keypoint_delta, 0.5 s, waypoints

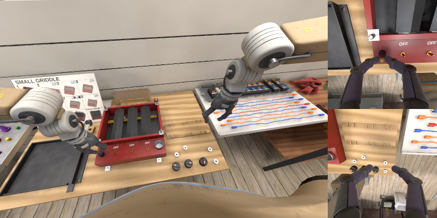R 221 404 273, 0 100 0, 99 0 16, 44, tips 0 -31 146, 0 30 146. L -301 510 168, 0 100 -1, 99 0 15, 9, tips 0 13 146, 0 -13 146. Base. Camera 1455, 0 77 64, 100 0 0

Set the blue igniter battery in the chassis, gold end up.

R500500500496500499504500500t500500500i500500500 L499512500492501499510501502t500493498i500510496 B500500500
